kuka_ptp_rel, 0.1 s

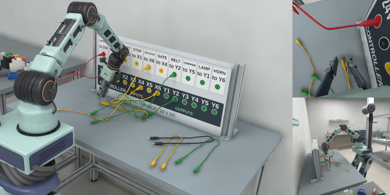R joints -10 51 -6 82 34 51 -109, 599 168 51, -3 37 -93, 100 5 -1, 28. Torso joints 347. Base. Camera -715 -863 796, 79 46 -41, 52 -85 6

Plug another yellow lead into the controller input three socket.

PTP_REL {A1 -0.46, A2 0.14, A3 -0.04, A4 0.06, A5 -0.29, A6 -0.46, A7 -0.09}
GRIP(13.0)
